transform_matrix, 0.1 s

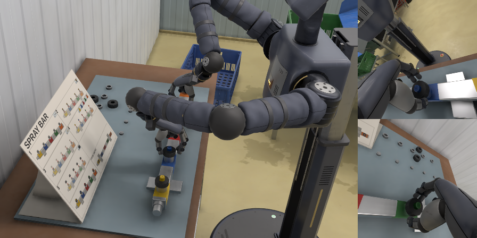R 412 -135 104, -1 -1 -100, 79 -61 -1, 43, tips 15 18 125, 24 76 126, 6 76 125, -10 40 62, -22 40 55. L 486 140 104, 0 0 -100, 99 13 0, 44, tips 15 -17 125, 24 -75 125, 6 -75 126, -10 -40 62, -22 -40 55. Camera 665 1330 1063, -14 -81 -57, -99 13 5
right matrix: 0.609 0.793 -0.011 0.412 0.793 -0.609 -0.005 -0.135 -0.011 -0.005 -1.000 0.104; gripper: 0.043; thumb: 0.015 0.018 0.125; index: 0.024 0.076 0.126; middle: 0.006 0.076 0.125; ring: -0.010 0.040 0.062; little: -0.022 0.040 0.055
left matrix: -0.128 0.992 0.001 0.486 0.992 0.128 0.001 0.140 0.001 0.001 -1.000 0.104; gripper: 0.044; thumb: 0.015 -0.017 0.125; index: 0.024 -0.075 0.125; middle: 0.006 -0.075 0.126; ring: -0.010 -0.040 0.062; little: -0.022 -0.040 0.055

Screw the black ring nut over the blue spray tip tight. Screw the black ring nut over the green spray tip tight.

right matrix: 0.201 0.980 -0.008 0.413 0.980 -0.201 0.000 -0.137 -0.002 -0.008 -1.000 0.104; gripper: 0.044; index: 0.024 0.075 0.126; ring: -0.010 0.040 0.065; little: -0.021 0.038 0.058
left matrix: -0.548 0.836 0.001 0.486 0.836 0.548 0.003 0.138 0.002 0.002 -1.000 0.106; gripper: 0.043; thumb: 0.015 -0.018 0.125; middle: 0.007 -0.076 0.125; ring: -0.010 -0.041 0.063; little: -0.022 -0.040 0.057
